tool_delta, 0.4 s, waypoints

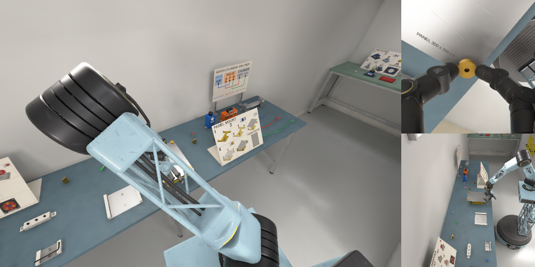R -203 805 490, 0 100 0, 90 0 -44, 21, tips 0 -25 175, 30 94 176, 0 20 177, -30 108 171. Base. Camera 927, 0 67 74, 100 0 0

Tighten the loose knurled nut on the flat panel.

R502501501500500436503t500498500i500500500m500502500r500500500 B500500500
